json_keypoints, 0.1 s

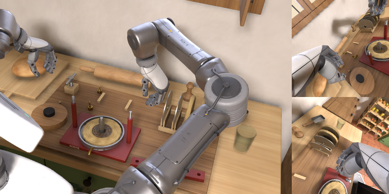R 640 -133 201, 11 37 -92, -9 -92 -38, 4, tips 17 43 132, 24 63 134, 6 64 135, -11 65 131. L 589 236 223, 0 0 -100, -90 43 0, 30, tips 15 -28 134, 25 -74 135, 6 -74 135, -11 -74 131. Base. Camera -257 -379 929, 75 21 -62, 33 -94 7
{"right": {"points": [626.1, -177.3, 312.0, 640.9, -121.6, 206.1, 638.8, -144.0, 196.8], "thumb": [17.4, 42.7, 132.3], "index": [24.5, 62.8, 134.5], "middle": [6.2, 63.8, 134.6], "ring": [-11.0, 65.5, 130.9]}, "left": {"points": [588.7, 236.1, 343.4, 566.6, 246.4, 223.3, 611.5, 225.2, 223.5], "thumb": [14.9, -28.0, 134.0], "index": [24.9, -74.0, 135.4], "middle": [6.4, -73.8, 135.1], "ring": [-11.1, -74.3, 131.4]}, "base": [0.0, 0.0, 0.000]}

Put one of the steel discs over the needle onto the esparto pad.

{"right": {"points": [684.4, -180.2, 309.4, 692.4, -140.8, 195.2, 691.1, -172.8, 188.7], "thumb": [16.1, 36.2, 134.0], "index": [25.1, 65.1, 135.3], "middle": [6.0, 65.2, 135.2]}, "left": {"points": [588.6, 236.3, 343.4, 566.5, 246.4, 223.4, 611.3, 225.3, 223.5], "thumb": [15.0, -28.0, 134.0], "index": [24.9, -74.6, 135.5], "middle": [6.4, -73.1, 135.1]}, "base": [0.1, 0.1, 0.000]}
